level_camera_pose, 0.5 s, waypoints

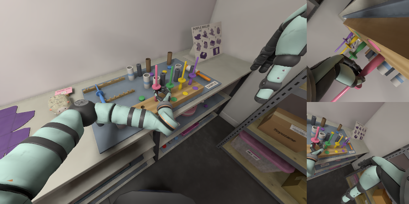R 170 98 140, -1 100 -3, 55 3 84, 81, tips 13 -10 103, 18 89 104, 3 90 105. L 15 346 400, -60 3 80, -80 4 -60, 9, tips 12 -28 104, 17 -49 105, 4 -50 105. Base. Head 3 36. Camera 1303, -1 73 68, 100 1 0
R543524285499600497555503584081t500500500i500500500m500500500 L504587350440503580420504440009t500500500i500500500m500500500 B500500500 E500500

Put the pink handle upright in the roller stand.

R542524285 L504594350440504580420505440000t502489497i500508497m500503499 B499501500 E500495
